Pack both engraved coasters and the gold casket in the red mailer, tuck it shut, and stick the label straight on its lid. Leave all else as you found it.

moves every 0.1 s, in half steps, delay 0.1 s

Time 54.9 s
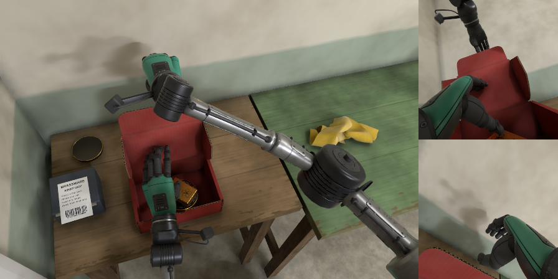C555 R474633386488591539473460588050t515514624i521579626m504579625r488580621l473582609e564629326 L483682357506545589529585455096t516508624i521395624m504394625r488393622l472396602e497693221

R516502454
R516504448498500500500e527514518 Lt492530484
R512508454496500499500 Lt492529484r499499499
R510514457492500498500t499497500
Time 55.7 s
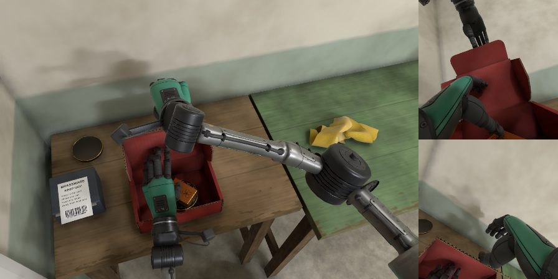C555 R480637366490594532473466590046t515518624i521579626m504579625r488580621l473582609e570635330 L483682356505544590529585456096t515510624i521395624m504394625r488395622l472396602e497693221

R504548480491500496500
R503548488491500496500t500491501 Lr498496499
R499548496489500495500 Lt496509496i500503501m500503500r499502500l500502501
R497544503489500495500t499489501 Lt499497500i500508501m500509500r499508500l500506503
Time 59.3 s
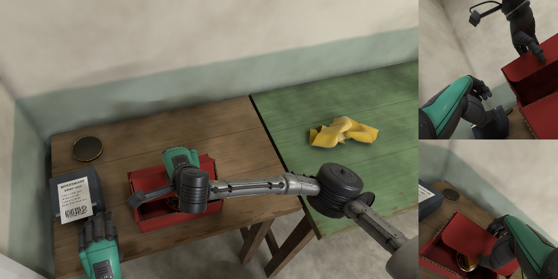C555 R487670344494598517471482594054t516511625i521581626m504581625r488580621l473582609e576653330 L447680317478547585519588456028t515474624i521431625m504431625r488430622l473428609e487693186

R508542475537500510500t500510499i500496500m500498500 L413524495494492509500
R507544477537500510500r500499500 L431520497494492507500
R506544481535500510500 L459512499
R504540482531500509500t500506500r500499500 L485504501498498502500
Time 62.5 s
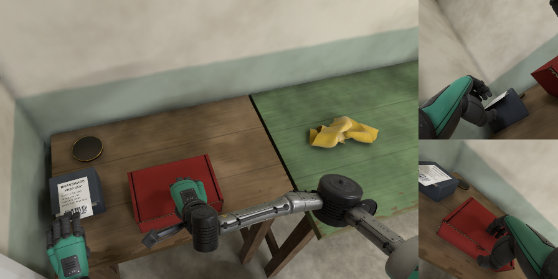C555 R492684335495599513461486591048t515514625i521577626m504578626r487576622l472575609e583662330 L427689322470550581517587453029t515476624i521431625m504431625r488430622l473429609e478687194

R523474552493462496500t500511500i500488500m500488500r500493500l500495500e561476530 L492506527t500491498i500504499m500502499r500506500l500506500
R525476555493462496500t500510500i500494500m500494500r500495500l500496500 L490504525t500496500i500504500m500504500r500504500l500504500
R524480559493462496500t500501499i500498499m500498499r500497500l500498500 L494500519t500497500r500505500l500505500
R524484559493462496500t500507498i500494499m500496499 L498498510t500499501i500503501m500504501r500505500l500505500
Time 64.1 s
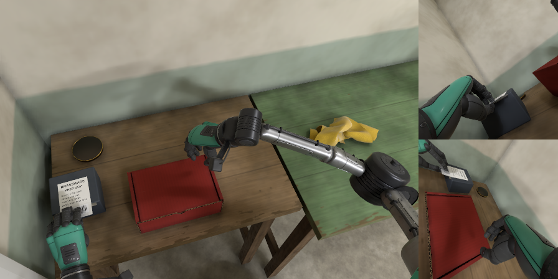C555 R502676362499600499414500551022t515528625i521565626m504565625r487566622l472568609e604654338 L425689327469550581517587453000t516461624i521448625m504448625r487450622l472450609e477686200

R500498498
Lr501504498
Lm501505498r501505497
R500498498 L500502500500500498500t501484493l501501500
R501496496 Lm501506498
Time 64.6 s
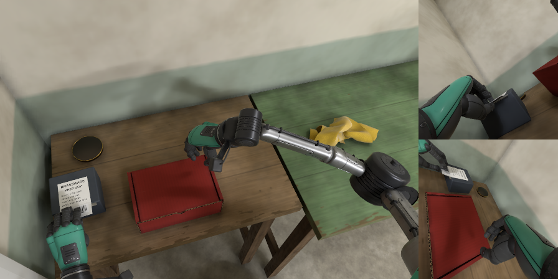C555 R502675362499600499414500551022t515528625i521565626m504565625r487566622l472568609e604654338 L425689327469550581516587453000t516460624i521448625m504448625r487450622l472450609e477686200

hold
hold
L500502498
hold
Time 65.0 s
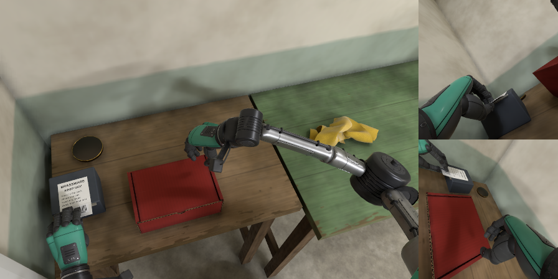C555 R503675361499600500414500551022t515528625i521565626m504565625r487566622l472568609e604654338 L425689327469549581517587454000t516460623i521448625m504448625r487450622l473451609e477686200

L500500498
L500492500
L500478500
L500460502
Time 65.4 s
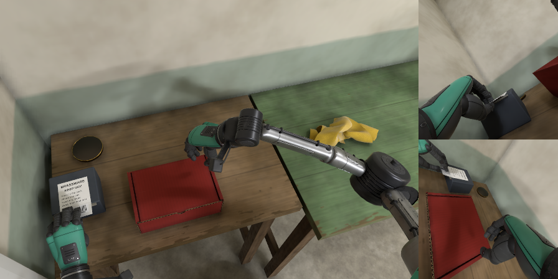C555 R502675361499600499414500551022t515528625i521565626m504565625r487566622l472568609e604654338 L425688327469550581517587453000t516460623i521449624m504449625r487450622l473451609e476685200

L501446504
R502498498 L510434512t501485494r500500501
L519428516
L531430517
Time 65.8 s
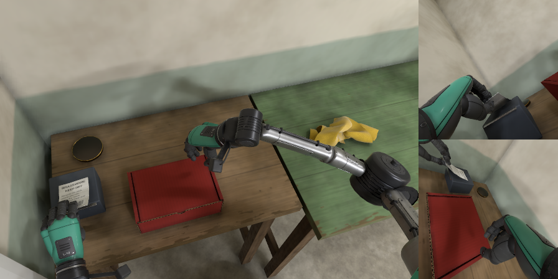C555 R503675361499600500414500551022t515528625i521565626m504565625r487566622l472568609e604654338 L426677329470550581517587453000t516459623i521448625m505449625r488453621l473451609e474683201

R500500500 L544440516r500501499
L558462517500502500500
L570484518500506500500
L582496520500508500500
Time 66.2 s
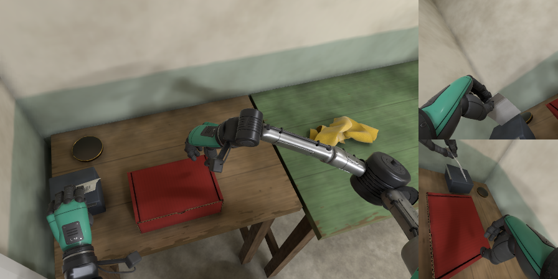C555 R503675361499600499414500551022t515528625i521565626m504565625r487566622l472568609e604654338 L434667332470550581517587453000t516459623i521448625m505449625r488454620l473451609e476684203

L591498524502508500500
L597498526502506500500
L599498526500506500500
L597500526
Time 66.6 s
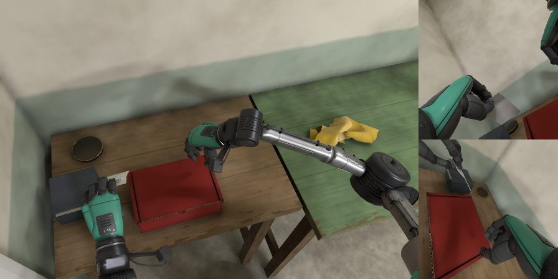C555 R503675361499600499414500551022t515528625i521565626m504565625r487566622l472568609e604654338 L452667337474549583514587453000t516459623i521448625m505449625r488454620l473451609e484690207

L595502525500504500500
L593502523
L589500522500504500500
L577504521500504500500
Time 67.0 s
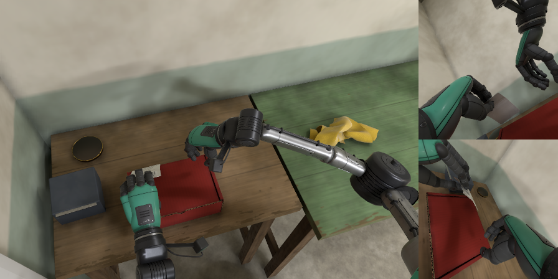C555 R503675361499600500414500551022t515528625i521565626m504565625r487566622l472568609e604654338 L472667343476550584513587452000t516459623i521448625m505449625r488454620l473451609e497696213

L562506516500504500500
L537518508
L516532500
L507540489
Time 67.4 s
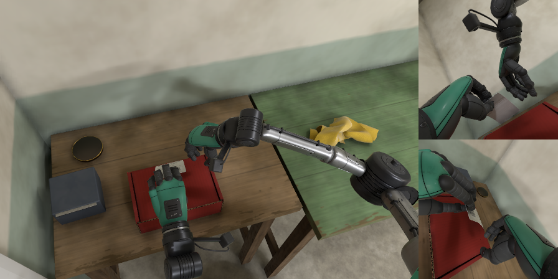C555 R503675361499600499414500551022t515528625i521565626m504565625r487566622l472568609e604654338 L485669346478550584512587452000t516459623i521448625m505449625r488454620l473451609e507699217

L505540477
L507540471t500486495i500509497m500505497
L508540471
L507538477
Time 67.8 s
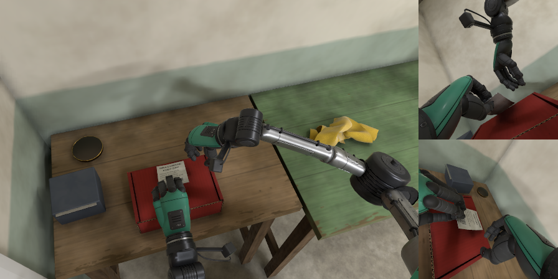C555 R503675361499600499414500551022t515528625i521565626m504565625r487566622l472568609e604654338 L487678342479550584512587452000t516459623i521448625m504449625r488454620l473451609e511702209

L506532483
L502522490
hold
hold
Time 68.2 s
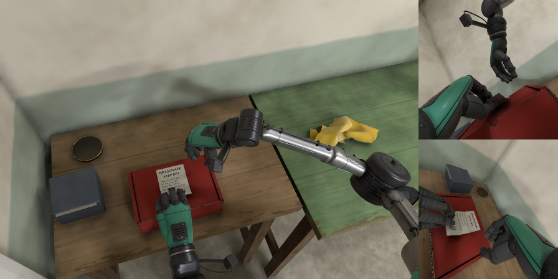C555 R503675361499600499414500551022t515528625i521565626m504565625r487566622l472568609e604654338 L488684339479550584512587452000t516459623i522448625m504448625r488454620l473451609e513703206

hold
R476506497502500500500
R450512493
R429520486 L500502502
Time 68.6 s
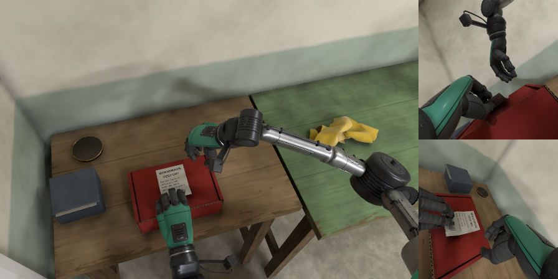C555 R500676361499600500414499551022t515528625i521565626m504565625r487566622l472568609e600654337 L488684339478550584512587452000t516459623i522448625m504449625r488453620l473451609e513703206

R422524481 L500502502500502500500
R433530479
R449532482502500500500e459502489
R470532489
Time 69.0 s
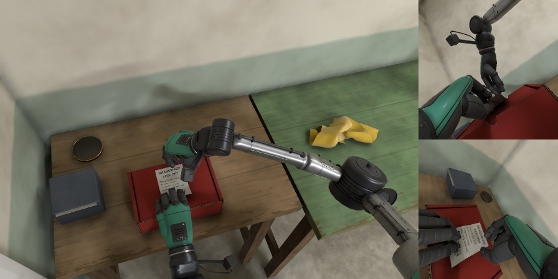C555 R486681357499600500414500551022t515528625i521565626m504565625r487566622l472568609e588655335 L488684339479550584511587452000t516459623i522448625m504449625r488453620l473451609e512703206

R485528495 Lt500490496i499507497m500504498
R496522499 Lt500496499i499502499m500501499
R500520500 L500498500t500501500i500499500m500499500r500499500
R500522500 L500494500500500500500t500501500i500498500m500499500l500498500
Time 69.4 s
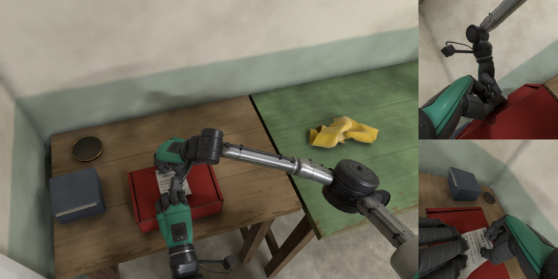C555 R483685356499600501414499551022t515528624i521565626m504565625r487566622l472568609e586655334 L488684339479550584511587451000t515460624i521448625m504448625r488453621l473451609e512703206

R502526500i501500500 Lt500501499i501498500m500498500r500498500l500497500
Rt501501500 L500494500t500501499i500497500m500497500r500497500l500496500
Lt500504499i500493500m500492500r500492500l500494500
Lt500507499i500491500m500491500r500491500l499488500
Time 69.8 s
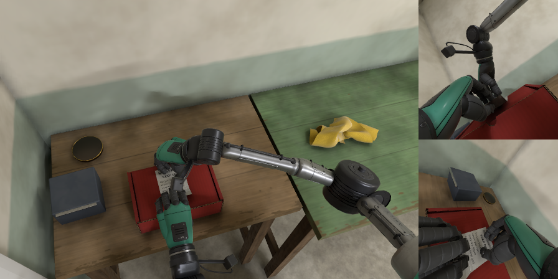C555 R483685356498600501414498551023t515527624i521565625m504565625r487566622l472568609e587656334 L488684339479550584511587451004t515465624i522445625m504446625r488450620l473448609e512703206

Rt501502500 L498496500t500507500r500492500l500490500
Rm500501500 Lt500505500i499496500m500496500r500491501
Lt500503500l500495500
L498496500496500499500
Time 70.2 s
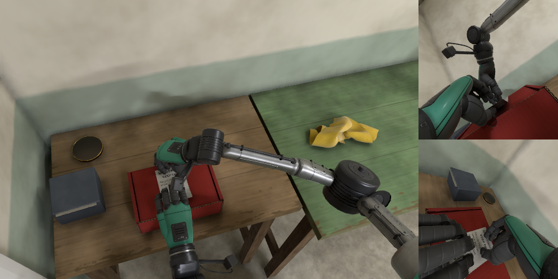C555 R483685356498600501414498551023t515527624i521565625m504565625r487566622l472568609e587656334 L488683339479550584511587452021t515473624i521437625m504437625r488439621l473437609e512703206

L498494498494500499500t499500500
Rt501503500 L501494496492500498500t499499500
L501494496492500498500t499498500
L501492494492500498500t499497500
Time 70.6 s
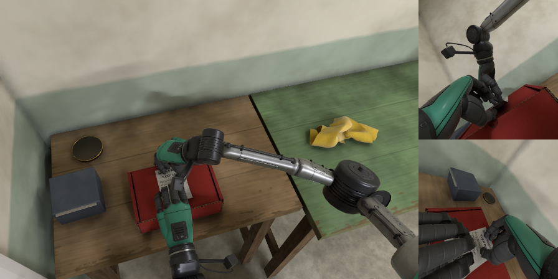C555 R483685356498600501414498551023t515527624i521565625m504566625r487566622l472568609e587656334 L488683339479553582512585449023t515475624i521437625m504437625r488436621l472434609e511703206

L499494494493500496500e480494496
L502494492493500496500t499497499e480494496
L502494492492500498500t499497499e484496497
Ri499500500 L502494492492500498500t499497499e488498499
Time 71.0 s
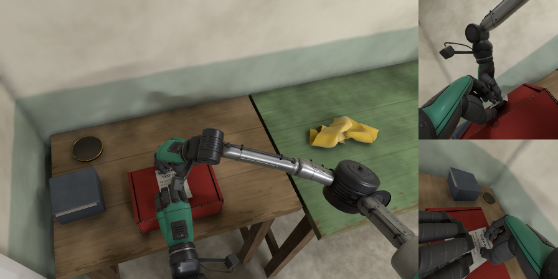C555 R483685356498600500414498551023t515528624i521565625m504566625r487566622l472568609e587656334 L488683338480558579514582444021t515473625i521437625m504437625r488436621l472434609e507702206

Rt500503500 L502494492492500498500e486496499
L502494492493500496500t500497499
Rt501503500 L502494492493500496500
L502494490490502498500e474492496
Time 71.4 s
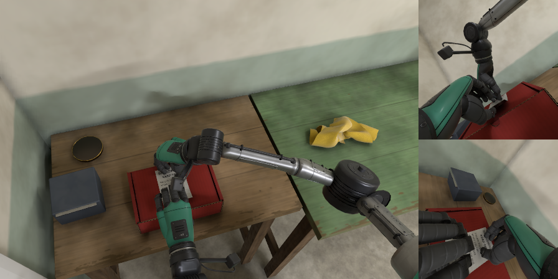C555 R482685356498600500414498551022t514528624i521565625m504566625r487566622l472568609e587656334 L489683337481562576515578440019t515471625i521437625m504437625r488436621l472434609e505701206

Ri500501500 L503494488490502498500e468490495
Rt501503500 L503492488492500498500t500499499e475492494
L502500492492500498500t500500501
L502502492492500498500t500500501
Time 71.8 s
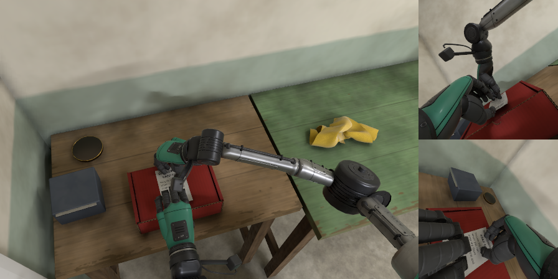C555 R483685356498600501414498551021t514529624i520566625m504566625r487566622l472568609e587656334 L489682334482566573516575436017t515469624i521437625m504437625r488436621l472434609e501700205

Ri501500501m500499501 L502502490493500496500
Rt502501500 L500502492495500497500
hold
L497502503
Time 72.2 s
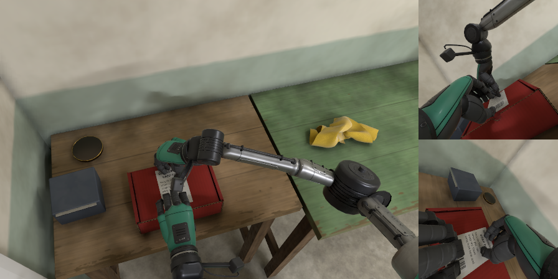C555 R483685356498600501414498551021t515529625i521565626m504565625r487566622l472568609e587656334 L490682332483570570517572433017t515469625i521437625m504437625r488436621l472434609e500699204

hold
R500524500t501501500 L494498501t500503500i500497501m500497501r500497500l500497500
R500518498m500501500 L467486482t500509500i500492501m500492501r500491500l500492500
R501510494499498496500 L439470462t500514500i500487500m500486500r500486500l500488500
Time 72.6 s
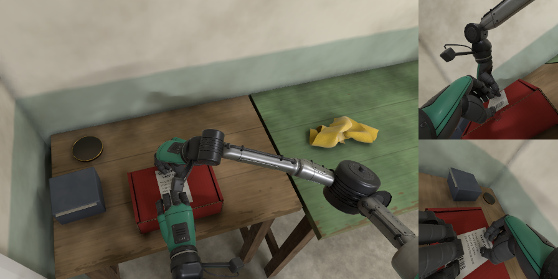C555 R483685356498600501414498551021t515529625i521565626m504564625r487566622l472568609e587656334 L489682332483570570517572433020t515471625i521435625m504435625r488435621l472433609e498699203

R503508484i501502500 L424458456t500517500i500483500m500483500r500485500l501487500
R507506471 L427454461t500518500i500482500m500482500r500483500l500483499
R511506461t499499500 L437456470t500518500i500482500m500482500r500484500l500482497
R515506458 L452466477t500518500i500485500m500483500r500484500l499483495
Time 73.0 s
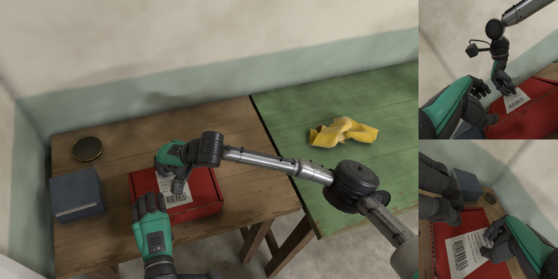C555 R483685352499600501413499550021t516530625i522566626m504565625r487566622l472568609e588657334 L475673323483570570518572433061t515491625i521415626m504415626r488415622l472414609e485693196

R516504456i500499500 L472480488t501517499i500483499m500483500r500482500l500486494
R514504456i499499500 L489494495t501513498i500488499m500487500
R512506464 Li500492498r500491500l500495497
R510508474i499499500 L500500500t500503499
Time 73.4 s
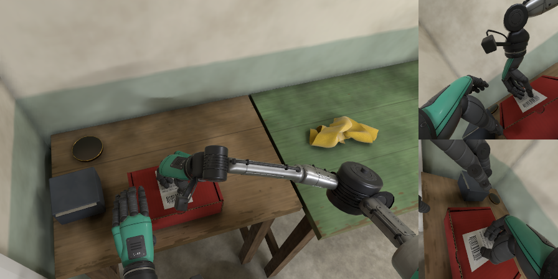C555 R486685345499600501413499550022t515529625i522566626m504565625r487566622l472568609e590658334 L470670321483570570517572433096t515509624i521396625m504396626r487396622l472397603e482690194

R505510485
R504512493i500498499 Li500497499
Ll500501501
R502512498
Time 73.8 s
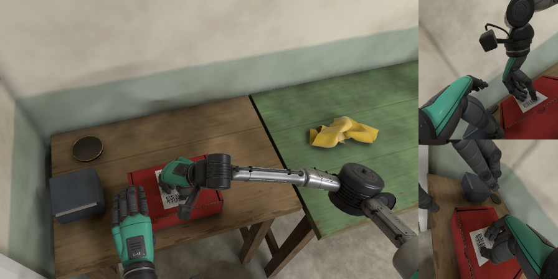C555 R487685341499600501413498550022t515529624i520566625m504565625r487566622l472568609e591659334 L470669321483570570517572433096t515512623i521397625m504394626r487393622l472396602e482690194

Rt500499500 Ll500500501
Ll500499500
Ri500500501
hold
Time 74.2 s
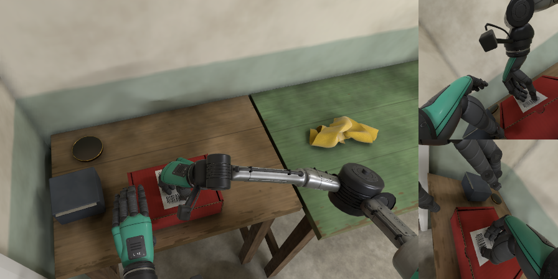C555 R487686341499600501413499550021t515529624i521565625m504565625r487566622l472568609e591659334 L470670321483570570517572433096t515512623i521395624m504394626r487393622l472397603e482690194

R502508500t501498500i500501501
R502496500t500499500
R504480501t500497500i501504500m500503500r500502500l500503500
R513460505t500492500i501510500m500509500r500508500l500508500
